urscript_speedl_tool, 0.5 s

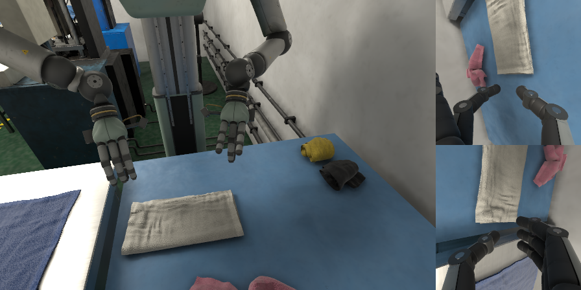R -246 405 394, 28 77 -58, 31 -64 -70, 27, tips 0 -23 145, 23 21 147, 0 21 146, -23 21 147. L 30 403 460, -10 75 -66, 12 67 74, 24, tips 0 22 145, 23 -103 129, 0 -20 146, -23 -102 129. Base. Camera 1378, -1 62 78, 100 2 0

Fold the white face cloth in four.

speedl(in_tool([0.028, 0.015, 0.021, 0.13, 0.12, -0.31]), a=5) # right
rq_move(159) # right
set_thumb([0.000, -0.023, 0.000]) # right
set_index([0.000, 0.023, 0.000]) # right
set_middle([0.000, 0.023, 0.000]) # right
set_ring([0.000, 0.025, 0.000]) # right
speedl(in_tool([-0.034, -0.024, 0.007, -0.02, 0.00, -0.01]), a=5) # left
rq_move(206) # left
set_thumb([0.000, 0.000, 0.000]) # left
set_index([0.000, 0.000, 0.000]) # left
set_middle([0.000, 0.000, 0.000]) # left
set_ring([0.000, 0.000, 0.000]) # left
set_base([0.000, 0.000, 0.000])
